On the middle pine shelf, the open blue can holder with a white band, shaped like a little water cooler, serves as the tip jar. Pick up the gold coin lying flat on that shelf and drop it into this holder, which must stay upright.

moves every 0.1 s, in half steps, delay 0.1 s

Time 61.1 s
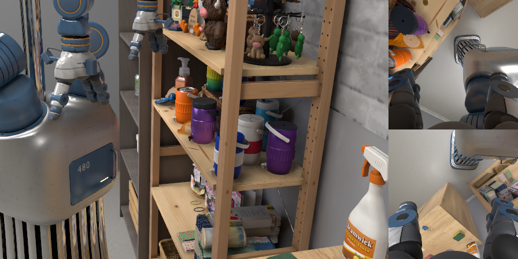C521 R439586502500600500548500588114t500428616i515570617m485570617e371494508 L467576607500600500452500412115t500572616i515429617m485429617e396495622

hold
R500506500 L500506500
R500518500e500518500 L500520500e500518500
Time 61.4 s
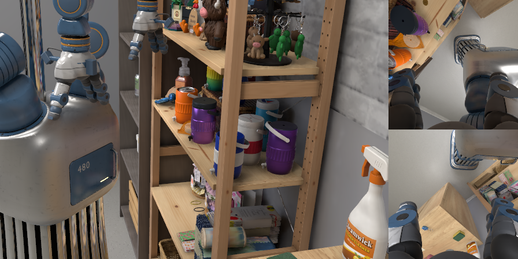C521 R439587502500600500548500588114t500428616i515570617m485570617e371494508 L467577607500600500452500412115t500572616i515429617m485429617e396495622

R500534500e500536500 L500534500e498536500
R500544500e500544500 L500544500e500544500
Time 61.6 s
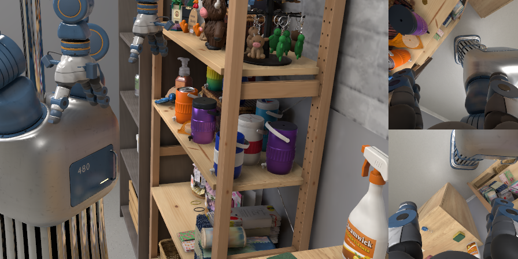C521 R439590502500600500548500588114t500428616i515570617m485570617e372495508 L467580607500600500452500412115t500572616i515429617m485429617e396496622

R500544500e502542500 L500544500e500542500
R500538500e498542500 L500538500e498542500
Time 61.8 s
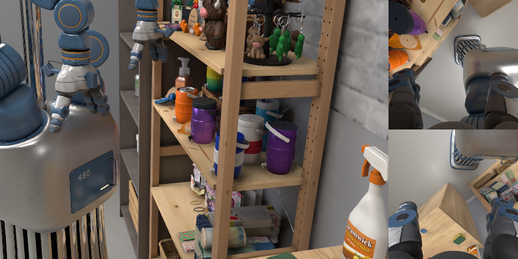C521 R439595502500600500548500588114t500428616i515570617m485570617e372500508 L467585607500600500452500412115t500572616i515429617m485429617e396501622

R500524500e494532503 L500524500e496534501
hold
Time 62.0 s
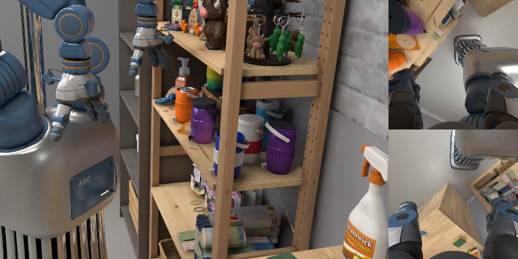C521 R439599502500600500548500588114t500428616i515570617m485570617e372505508 L467589607500600500452500412115t500572616i515429617m485429617e396506622

hold
hold
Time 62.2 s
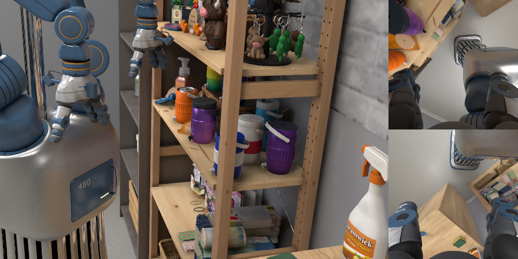C521 R439599502500600500548500588114t500428616i515570617m485570617e371507508 L467589607500600500452500412115t500572616i515429617m485429617e396508622

hold
hold
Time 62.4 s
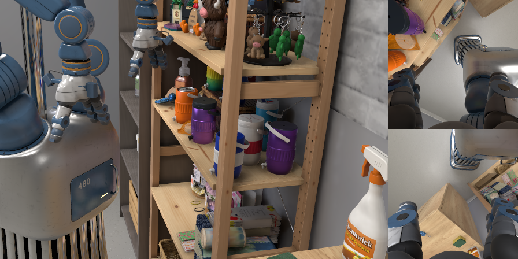C521 R439599502500600500548500588114t500428616i515570617m485570617e371507508 L467589607500600500452500412115t500572616i515429617m485429617e396508622

hold
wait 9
R500502502500498502500
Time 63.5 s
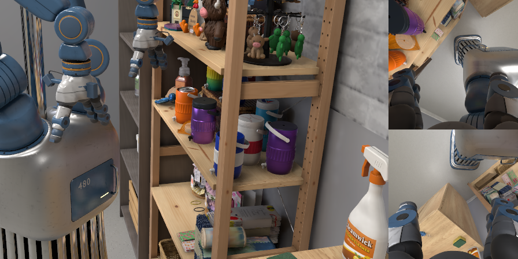C521 R439599502500600500548500588114t500428616i515570617m485570617e372507508 L467589607500600500452500412115t500572616i515429617m485429617e396508622

R501506504499494504500
R503510504495488507500
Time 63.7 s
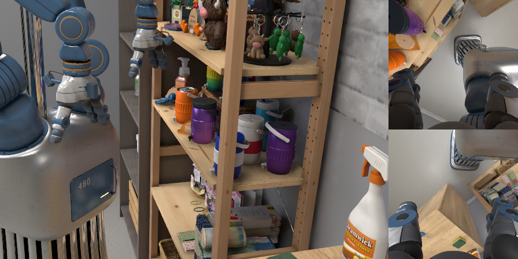C521 R439599502499600500547500588114t500428616i515570617m485570617e372507508 L467589607500600500452500412115t500572616i515429617m485429617e396508622

R505514505494482511500
R508518509494476515500
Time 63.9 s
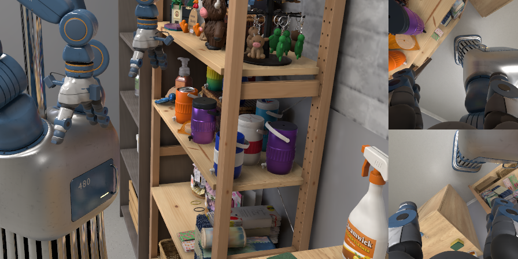C521 R439601503496600498542504591114t500428616i515570617m485570617e374507507 L467589607500600500452500412115t500572616i515429617m485429617e396508622

R510524510495472517500
R512528512493468517500
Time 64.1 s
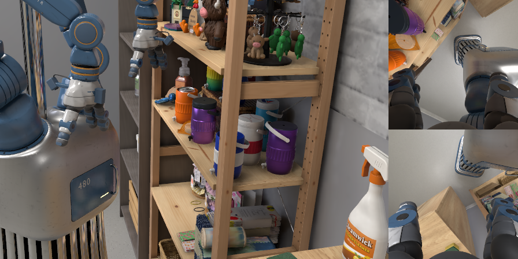C521 R440603504490599495532508594114t500428616i515570617m485570617e379507505 L467589607500600500452500412115t500572616i515429617m485429617e396508622

R517530515493462517500e568516470
R521532517493458517500e573522465
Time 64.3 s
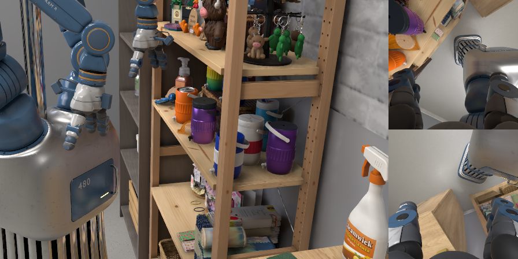C521 R442606505484598491519512597114t500428616i515570617m485570617e385508502 L467589607500600500452500412115t500572616i515429617m485429617e396508622

R526534520493456517500e579528466
R529536526492454515500e584536468
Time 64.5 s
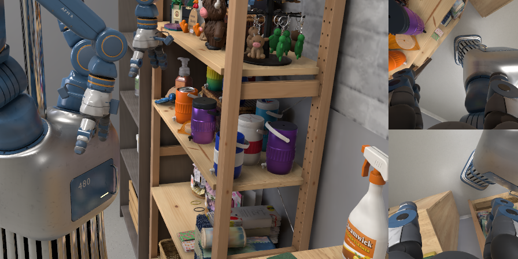C521 R444610507480597485502516599114t500428616i515570617m485570617e393510498 L467589607500600500452500412115t500572616i515429617m485429617e396508622

R534538533494450513500e586544469
R539540540498450511500e588552471
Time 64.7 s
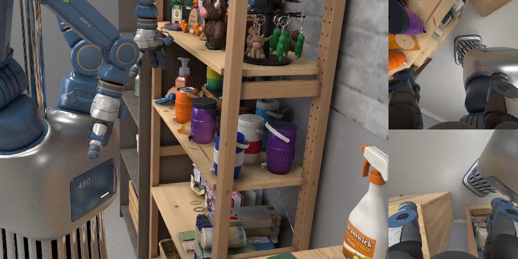C521 R448614510477595479483518597114t500428616i515570617m485570617e403514495 L467589607500600500452500412115t500572616i515429617m485429617e396508622

R543540548499450508500e589560473
R546540555503450504500e587568475
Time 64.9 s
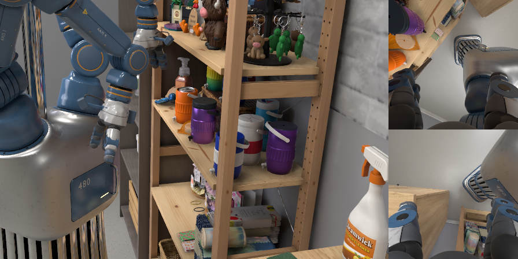C521 R452618515478594474465517592114t500428616i515570617m485570617e412520492 L467589607500600500452500412115t500572616i515429617m485429617e396508622

R549538563504450499500e581574478
R548534569507454495500e576580483
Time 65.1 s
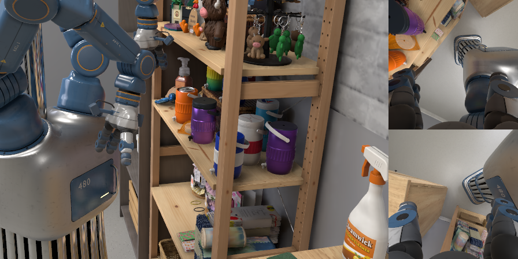C521 R458623521482594471447516584114t500428616i515570617m485570617e422527489 L467589607500600500452500412115t500572616i515429617m485429617e396508622

R547530575511458492500e571584486
R548526577512462490500e565588489
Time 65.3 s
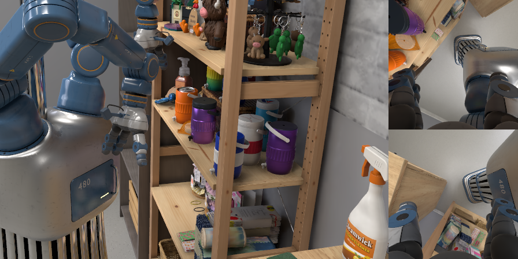C521 R463626529489595471434515574114t500428616i515570617m485570617e431536487 L467589607500600500452500412115t500572616i515429617m485429617e396508622

R546522579514468487500e560590494
R542516580516474485500e552590497
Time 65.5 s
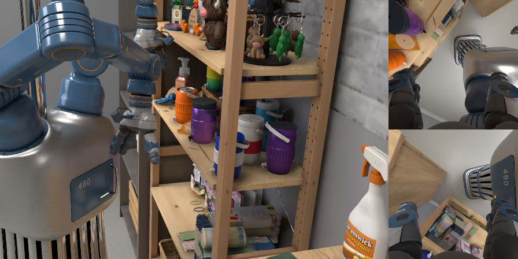C521 R468629538497597475425514565114t500428616i515570617m485570617e438546486 L467589607500600500452500412115t500572616i515429617m485429617e396508622

R540508578517478483500e542588499
R537504573520482484500e535588504
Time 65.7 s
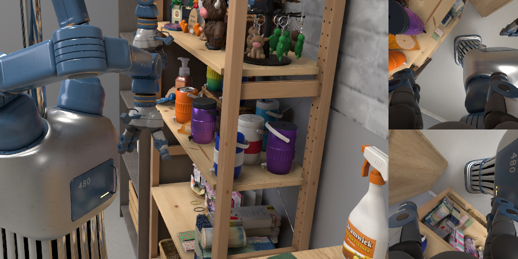C521 R473630546504598481420515558114t500428616i515570617m485570617e444556486 L467589607500600500452500412115t500572616i515429617m485429617e396508622

R533500565518486485500e529582505
R530496558518492487500e524576508
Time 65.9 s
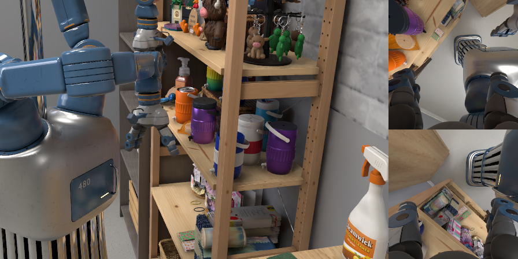C521 R477631554510599489417515554114t500428616i515570617m485570617e448565486 L467589607500600500452500412115t500572616i515429617m485429617e396508622

R527494550516496487500e517568507
R523494541514498489500e514564508
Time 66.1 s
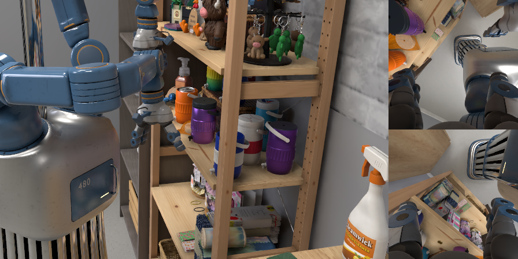C521 R480630560516599496417515553114t500428616i515570617m485570617e451573487 L467589607500600500452500412115t500572616i515429617m485429617e396508622

R520494533513498492500e512556512
R517494528511500492500e508544509 Le500496500
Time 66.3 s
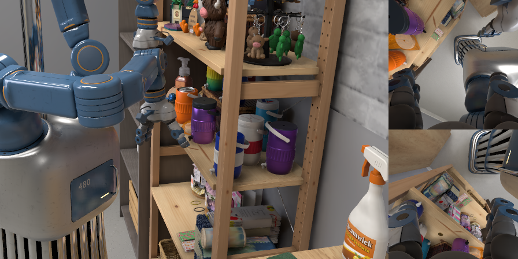C521 R483629564519598501417516554114t500428616i515570617m485570617e453581489 L467589607500600500452500412115t500572616i515429617m485429617e396508622

R514496520509502494500e506532509
R508496513508502497500e503526506 Le496508499
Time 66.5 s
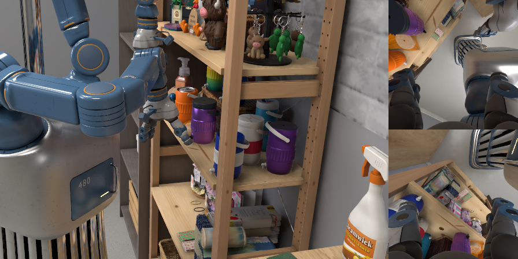C521 R484629567522598504418516554114t500428616i515570617m485570617e454585490 L467589607500600500452500412115t500572616i515429617m485429617e396507622

R503494508504500497500e500516500
R501498504
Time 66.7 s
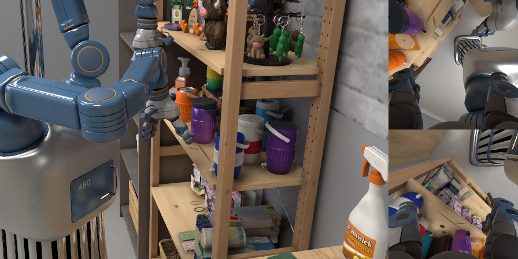C521 R485628568523597507418515555114t500428616i515570617m485570617e454588491 L467589607500600500452500412115t500572616i515429617m485429617e396509622

hold
hold
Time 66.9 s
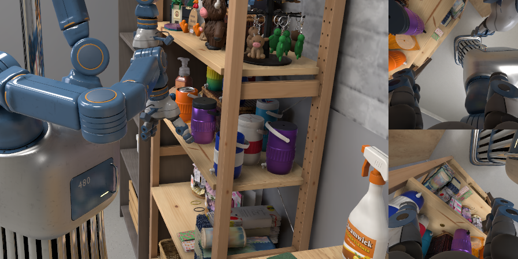C521 R485628568523597507418516555114t500428616i515570617m485570617e454589491 L467589607500600500452500412115t500572616i515429617m485429617e396507622

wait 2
R500500500
R500502502502498500500t500503500i500496500m500496500
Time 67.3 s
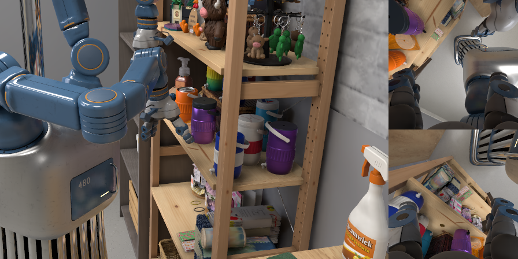C521 R485628568523597507418516555114t500428616i515570617m485570617e454589491 L467589607500600500452500412115t500572616i515429617m485429617e396507622

R503508508502496502500t500510500i500490500m500490500
R507516515505492503500t500512500i500489500m500489500
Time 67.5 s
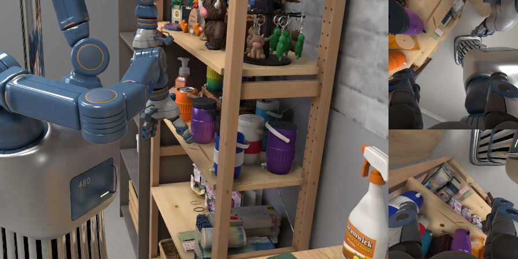C521 R485628568523597507418516555114t500429616i515569618m485569618e454589491 L467589607500600500452500412115t500572616i515429617m485429617e396507622

R512526524507486503500t500511499i500490499m500490499
R520534535509480505500t500510499i500490499m500490499
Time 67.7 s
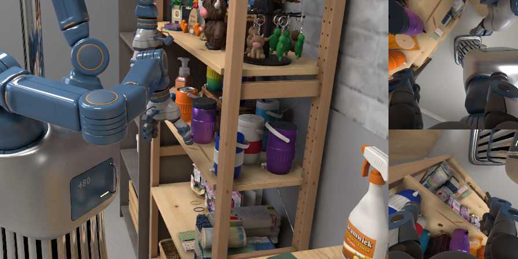C521 R486630570522597509416514553103t500436617i515562618m485562618e454591491 L467589607500600500452500412115t500572616i515429617m485429617e396507622

R528540546509474507500t500511500i500489500m500489500e511538527
R535540553509470507500t500512499i500488499m500488499e515538538
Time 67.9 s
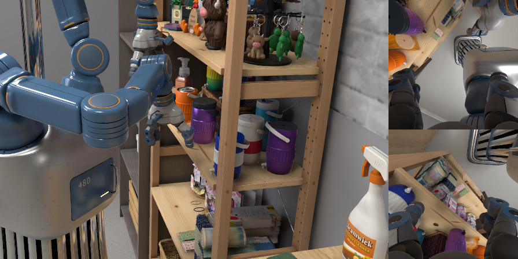C521 R488634574519597514412511547091t500442616i515556617m485556617e455593493 L467589607500600500452500412115t500572616i515429617m485429617e396507622

R544538557507468505500t500512497i500488497m500488497e521522553
R552532558503470504500t500512494i500488494m500488494e525508565
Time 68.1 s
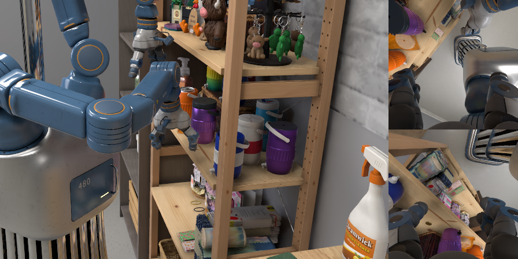C521 R492639579514597519407507537079t500449616i515550617m485550617e457597497 L467589607500600500452500412115t500572616i515429617m485429617e396508622

R561526561496470503500t500513493i500487493m500487493e528500580
R567518560492472499500t500512494i500488494m500488494e528492595
